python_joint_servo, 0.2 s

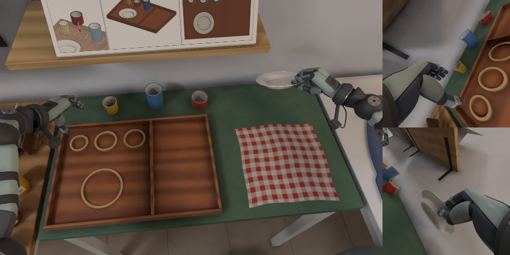R joints 112 58 59 82 -12 -22 -77, 659 -231 138, 55 54 -64, 47 44 77, 0, tips 15 35 102, 17 46 106, 3 43 104, -10 41 102. L joints 139 56 40 64 39 -38 -87, 603 434 121, 20 -9 -98, -89 41 -21, 66, tips 13 0 104, 18 -78 105, 3 -79 105, -10 -79 102. Torso joints 522. Base. Camera 140 137 755, 53 -5 -84, -9 -100 0
right.servo_j([1.956, 1.015, 1.034, 1.427, -0.216, -0.389, -1.339])
right.gripper.move(0.000)
right.move_thumb(0.015, 0.035, 0.102)
right.move_index(0.017, 0.046, 0.106)
right.move_middle(0.003, 0.043, 0.104)
right.move_ring(-0.010, 0.041, 0.102)
left.servo_j([2.424, 0.971, 0.699, 1.119, 0.674, -0.658, -1.524])
left.gripper.move(0.066)
left.move_thumb(0.013, 0.000, 0.104)
left.move_index(0.018, -0.078, 0.105)
left.move_middle(0.003, -0.079, 0.105)
left.move_ring(-0.010, -0.079, 0.102)
torso.move(0.522)
base.move(0.000, 0.000, 0.000)

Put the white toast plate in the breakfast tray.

right.servo_j([2.013, 1.013, 1.020, 1.600, -0.187, -0.252, -1.347])
right.move_thumb(0.018, 0.067, 0.081)
right.move_index(0.016, 0.019, 0.089)
right.move_middle(0.004, 0.034, 0.098)
right.move_ring(-0.009, 0.035, 0.099)
left.servo_j([2.423, 0.971, 0.699, 1.119, 0.673, -0.658, -1.523])
left.move_thumb(0.013, 0.000, 0.105)
